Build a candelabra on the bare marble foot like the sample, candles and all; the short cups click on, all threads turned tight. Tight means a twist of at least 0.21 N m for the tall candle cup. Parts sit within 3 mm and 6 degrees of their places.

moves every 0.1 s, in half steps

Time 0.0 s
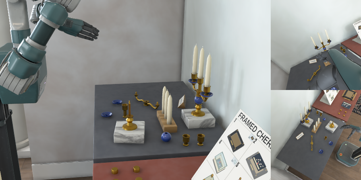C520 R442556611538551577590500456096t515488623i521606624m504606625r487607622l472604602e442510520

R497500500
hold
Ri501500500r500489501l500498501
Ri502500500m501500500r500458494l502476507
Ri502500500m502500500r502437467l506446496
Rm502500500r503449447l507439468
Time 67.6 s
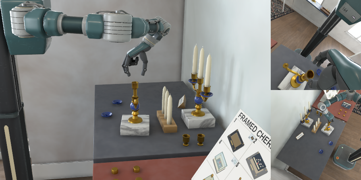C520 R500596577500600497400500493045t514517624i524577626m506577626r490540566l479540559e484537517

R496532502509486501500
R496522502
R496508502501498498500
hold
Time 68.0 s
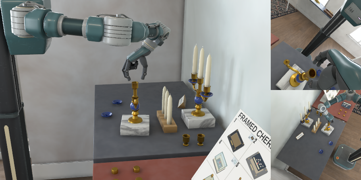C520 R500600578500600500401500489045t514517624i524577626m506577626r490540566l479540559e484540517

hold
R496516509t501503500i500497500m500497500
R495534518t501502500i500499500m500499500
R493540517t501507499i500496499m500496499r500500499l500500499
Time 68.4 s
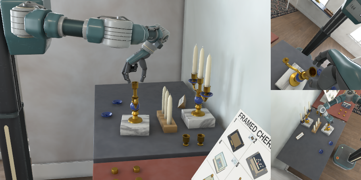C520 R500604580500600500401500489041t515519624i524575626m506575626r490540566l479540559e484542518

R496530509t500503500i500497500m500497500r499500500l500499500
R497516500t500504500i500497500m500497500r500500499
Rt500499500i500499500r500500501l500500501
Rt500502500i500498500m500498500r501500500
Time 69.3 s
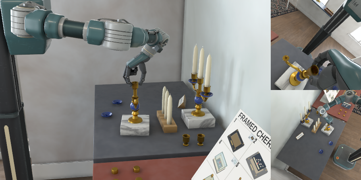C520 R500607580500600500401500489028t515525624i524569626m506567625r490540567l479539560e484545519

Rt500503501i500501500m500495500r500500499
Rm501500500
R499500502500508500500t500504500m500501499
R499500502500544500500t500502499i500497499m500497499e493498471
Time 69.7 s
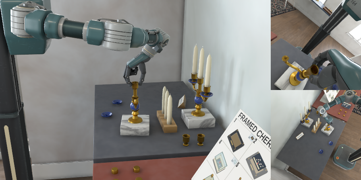C520 R500607580500600500400500495026t515528625i524570626m506567625r490540566l479539560e484545519

R499500502500584497500t500507498i499493499m500493498r500500499l500500498
R498500499500606497500t501511497i499491498m500492498r500500497
R498500499500612497500t502514496i499491498m500493497l501500497e464506404
R497498500501614498500m500494498r500500497e460494404
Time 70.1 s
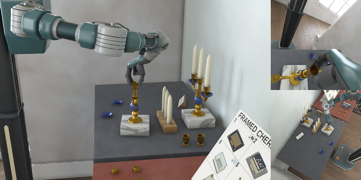C520 R501607580500600499423501563022t514528624i524568625m506563625r490540563l479539557e479546504

R497498500501614498500r500500497l501501497
R497498500500614497500r500500497e453482413
R496498502500612497500r500500497l500500498e461462431
R495498504501594498500t504514496r500500497l500500498e475438456
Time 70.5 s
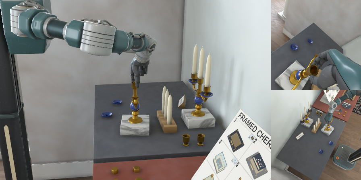C520 R501607579500600499490501600022t514528624i524567625m507563625r490540560l479540555e470541487

R495498504501574498500
R497498505501562498500r500501498l500501498e495438494
R495498504501560498500
R495498504500560497500
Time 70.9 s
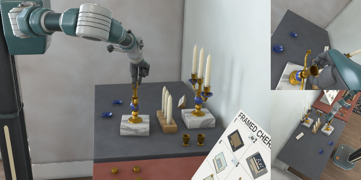C520 R501607579500600500534500594022t514527624i524566625m507562625r491541558l479541552e469529484

R494498505500560497500i498495499m499497499r499501499l500501498
R495498507500560497500
R495498507501568498500t506515497
R498498506501582498500r500501499
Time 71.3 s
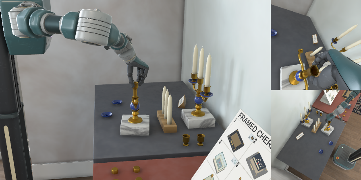C520 R500607578499600500572501569023t514527624i523567625m506562625r490541557l478542551e468532484

R497498508500596497500e525540534
R497496508500606497500e538534561
R499496509499612494500e547528579
R499496509499614494500e547534594
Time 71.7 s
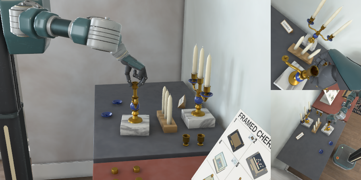C520 R500608578499600500599501511023t514526625i523566625m505562625r490542556l478542551e475540494

R498496510498604496500e538534588
R499496509500566497500e520526558
Re507508525
hold
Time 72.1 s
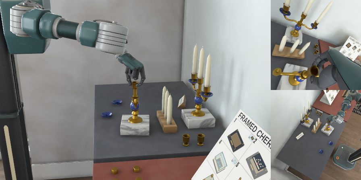C520 R499608578499600500593501463023t513527625i523567625m505563625r490542556l478542551e480545506

Rt507515496m501496498r500501500
hold
Rt507514496m500496498
Rt503506499i500498500m500498500
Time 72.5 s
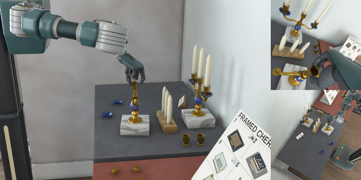C520 R499608578499600500593501463023t513527624i523567625m506563625r490543556l478542551e480545506

Rt500499500i500501500m499500500r500499500
Rt500499500m500501500
R501498508500496500500t501499500i500502500m500502500
R501498506500466500500t502499500i500503500m500502500
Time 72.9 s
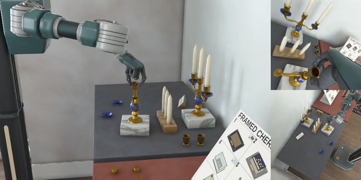C520 R500608579499600500594501466029t512523625i523568625m505566626r490542556l478542551e480544507

R500498503500426500500t502498500i500504500m500503499
R498498499500398500500t502498500m501506499r500500503l500499503e461466409
R497498498500388500500t502499500i500501500m501505500r500499504
R498500499499388502500t502500499r500499507l501498506e455464422
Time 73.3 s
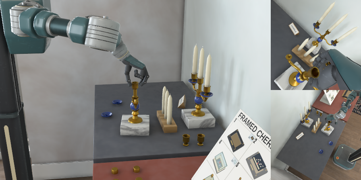C520 R500607579500600500594501535035t515521625i523572625m506571625r490541559l478541553e474539492

R498500503499392502500l500499503
R499498504502404501500t500501500i501500500r500499504
R499498504502424501500r500500502l500500502e491442491
R500498503502438501500r500500502
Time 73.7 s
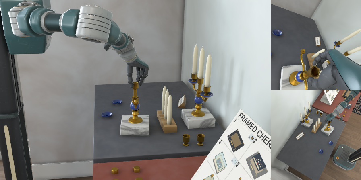C520 R500607579500600499556501583035t515522624i524571625m506572625r490540564l478540557e469530484

R500498503502444501500r500500502
R499500502502444501500l500500502e503484507
R499500502500444500500e501522498
R498500503500444500500
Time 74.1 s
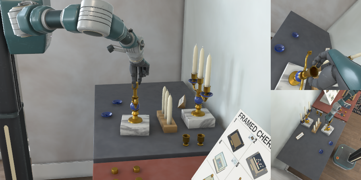C520 R501607579500600500525500597035t515521625i524571625m506572625r490540566l478540559e470526486

R495500504500444503500
R495500504500438503500l501499500
R495500504502422501500
R495500504502406501500e528540547
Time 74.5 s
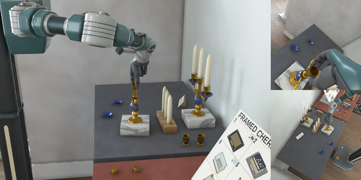C520 R501607580500600500472500596035t515522625i524571625m506572625r490540566l479539559e472535488

R495500504502394501500
R497500505500388500500
R497500505500386500500e543510596
R496498502499386502500
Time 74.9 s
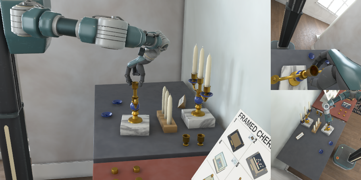C520 R500608580500600501412499548035t515522625i524571625m506572625r490540566l479539559e480540504

R497498500499386502500
R496498502499394502500e521496585
R497500500498432499500
R498500499497472498500
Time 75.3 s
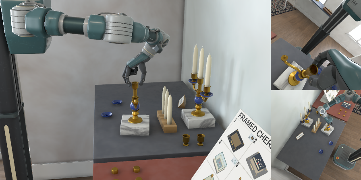C520 R500607581499600501400499491035t515522625i524571625m506572625r490540566l479539559e484540520

hold
hold
hold
hold
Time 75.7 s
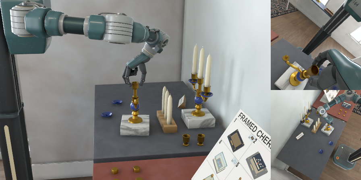C520 R500608580500600500401500489035t515522625i524571625m506572625r490540566l479539559e484540520

R497498500t500506500i500495500m500495500
R497498498
R497498498500502500500t500506500i500495500m500495500
Rt500501500i499500500m500495500
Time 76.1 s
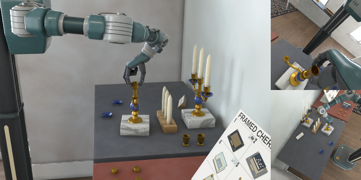C520 R500608580500600500401500489027t515526625i524568626m506567626r490540566l479539559e484539520

R496500502t500502500i499498500m500499500
R496500502500508500500t501507498i499496499m500498499r500500499
R498500503501544498500t501512497i500493498m500496498r500500497l500500498
R499500502500584497500t501512497l501500497e485506438
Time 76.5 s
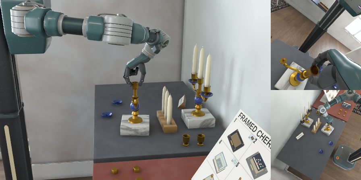C520 R500608580500600500400500501025t515526625i524567626m506565625r490540565l479539559e484540517

R497500500500606497500t501513497i499493499m500496499r500500497
R499498502500612497500t502513497i498493499r500500497l501501497e470494411
R498498503501614498500t503515496i498493498m500495498
R498498503501614498500t504516496i498492498r500500497l500500498e457484409
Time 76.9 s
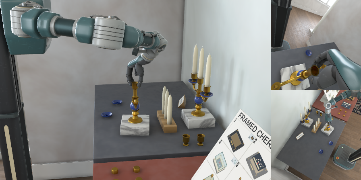C520 R500607579500600499430501571024t514527624i524567626m506565625r491540561l479540555e478539499

R498498503501614498500r500500497l500500498
R499498504500610497500l500500498
R498498503500590497500i499492498r499501497l500501498
R498496503501568498500e490434490
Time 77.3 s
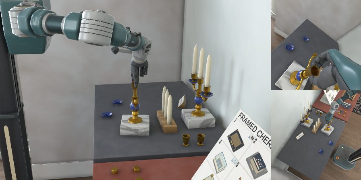C520 R500607579500600500502500600024t514527625i524566625m506565625r490540558l479540552e470533486

R499498504501558498500
R499496504500556497500r500501499l500501499e498446506
R498496503498554499500e495486494
R499496504498556499500
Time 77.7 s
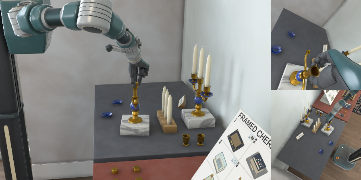C520 R500607579499600500540501592024t513526625i524566625m506564625r490541557l478541551e469523486

R499496504500558497500t505517496r500502499l500501500
R499496504498558496500
R499496504498572496500
R501496506498590496500
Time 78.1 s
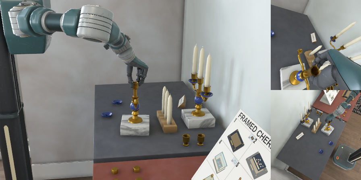C520 R500608578499600500577501564024t514526625i524566625m506565625r490543556l478542551e469530485

R500496507501604496500
R500494507499610494500e544532573
R500494507498614496500
R500494507498614496500e545530600
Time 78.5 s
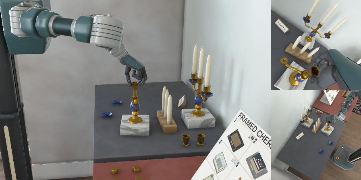C520 R499608578499600501600501491023t513527625i524566625m506565625r490543556l478542551e477538497

R498494506498586496500t507517495
R498494506497544498500
hold
hold
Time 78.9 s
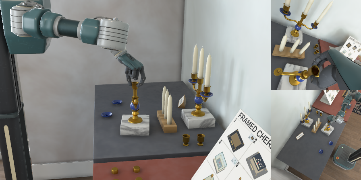C520 R499608579499600500593501463023t514528624i524567626m506566625r490543556l478542551e481542507

Rt506515496
Rt502507498i499496499m500497499
Rt499500500i500499500m500501500
R503494507498498499500t500499500i500501500
R502496504498490499500t500499500i500502500m500502500
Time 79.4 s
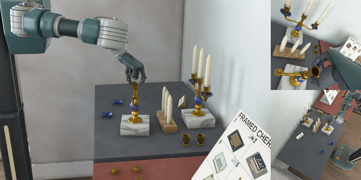C520 R499607579500600500593500464027t513526625i524567626m506568625r490543556l478542551e481542507

R502498501500456500500t501498500i500503500m500502500e486482461
R500500500499416502500t501497500i500504500m500503500
R501498498499392502500t500496500i500504500e458468407
R501500498499386502500i500502500m500501500e454464412
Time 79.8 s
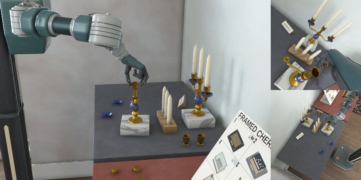C520 R500607579499600500598501522035t514521625i524572626m506571625r490543556l478542551e476537496

R500500500500388500500i500501500
R499500504502392501500
R499500504502410501500t500501500r500498502l500499502e482442477
R500498503502432501500t501501500r500499504
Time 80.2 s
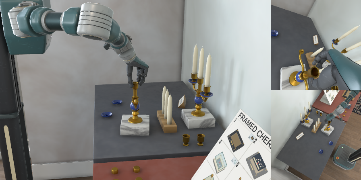C520 R500607579500600500561500579035t514521625i524572626m506571625r490542557l478541552e469528485

R499498502500446500500i500499500r500499503l500499502
R499500502500450500500
R499500502500450500500r500500502l500500502
R500500503500450500500e503520500
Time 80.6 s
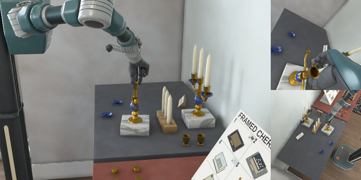C520 R501607579500600500530500595035t515521625i524571626m506571625r490542560l478541554e470520488

R498500503499450502500e499560484
R493500503500448503500r500500502l501500501
R495500504502446501500
R497500505502432501500r500500502l500500502
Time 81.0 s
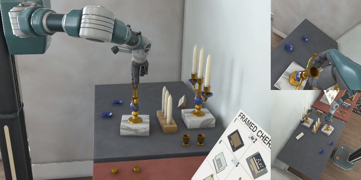C520 R501607580500600500493500600034t515521625i524571626m506571625r490542562l478541556e471531487

R495500504500414500500r500500502
R495500504500398500500t500501500
R497500505500390503500l500500501e539526576
R495500504500388503500r500499501
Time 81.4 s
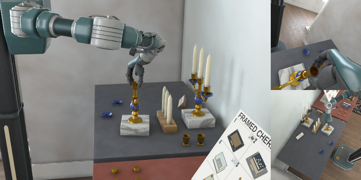C520 R500607580500600500429499570034t515522625i524571626m506571625r490542564l478541557e477539497

R496500502499386502500l501498502e539508598
R496502499500386500500r500499502
R497500500500386500500l501499501e527496594
R497500500497414500500
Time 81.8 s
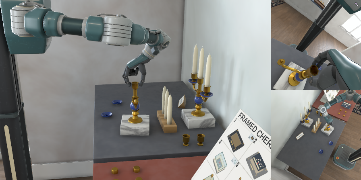C520 R500608581499600501400499499034t515522625i524571626m506571625r490540566l479539559e483540516

R497500500496458499500
R498500499
R500500497
Ri499500500
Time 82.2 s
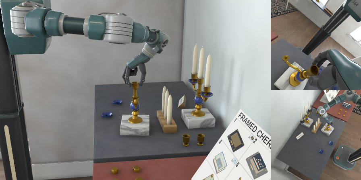C520 R500608580499600500401499489034t515522625i524571626m506571625r490540566l479539559e484540520

hold
Rt500504500i500495500m500496500
Rt500506500i500494500m500495500
R498500499t500506500i500494500m500495500
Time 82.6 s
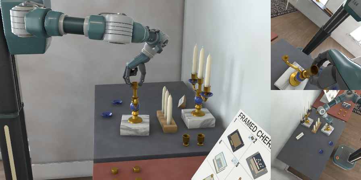C520 R500608580499600500401499489027t515526625i524568626m506567626r490540566l479539559e484540520

Rt500505500i500499500m500495500
Rt500500499i500499499m500495500
R500500500501502498500t501504499i500494499m500498499
R500500500501512498500t501510497i499491498m500496498r500500498l500500499
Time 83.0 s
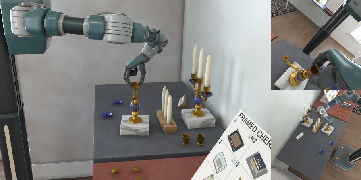C520 R500608580500600500400500491025t515527624i524568626m506565626r490540566l479539559e484540520

R500500500500548497500t502516496i499489498m500494497r500500497l500500497
R500500500498586499500i498489497m500493497l501500497e485502438
R500498500501608498500r500500497
R499498502501614498500r500500497l501501498e468498407
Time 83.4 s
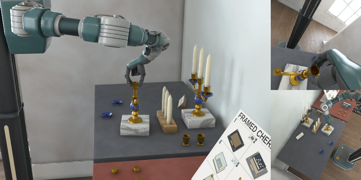C520 R500608580500600500412500548023t513528624i524567626m506565625r490540562l479539556e481540509

R499498502500616497500t504515496l500500498
R499498502500616497500r500500497l500500498e459482413
R499498502500616497500l500500498
R498498503501610498500r500501497l500501498
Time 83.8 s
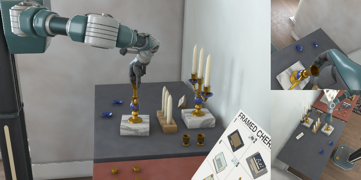C520 R501608579500600499474501597023t514527624i524567626m506564625r491540559l479540553e473537491

R498498503501588498500
R498498503501566498500t504514496i499492498m500495498r499501498l500501498e491434491
R498498503500554497500t504516496i499491498r499501498
R498498503500552497500l500501499
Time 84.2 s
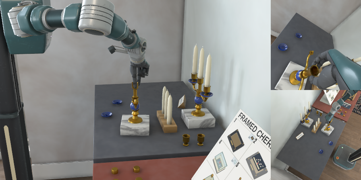C520 R501608579500600499521501598023t514526624i525566626m506564625r490542557l478541551e470525487

R495498504501552498500t504515497i498493498m500496499r500501499e493486493
R495498504501554498500t504516496i498492498r500502499
R498498503501556498500t505517496
R497498505498556499500
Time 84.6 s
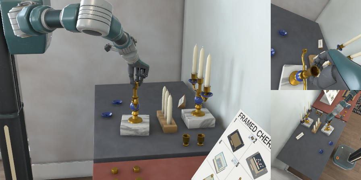C520 R500608579500600500556500583023t513526625i524566626m506564625r490543556l478542551e469525485

R497498505498566499500
R497498505500584497500
R497498505501600496500
R497498505500610497500e540536562
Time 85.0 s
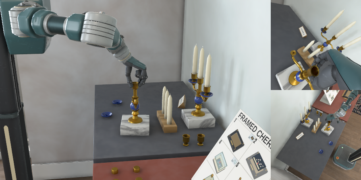C520 R500608578500600500593500537023t513526625i524565626m506564625r490543556l478542551e471535488

R497498508500614497500
R497498508500614497500t507517496m499495498e544534597
R495498507500598497500e533532582
R497498505498556499500
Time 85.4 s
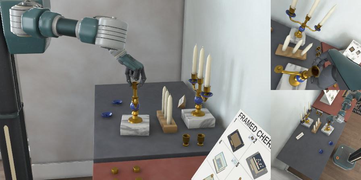C520 R499608578500600501596500472023t512527625i524565626m506564625r490543556l478542551e480541505

R498498506498520499500
Rt509517496
hold
Rt506510498i499495499m500497499
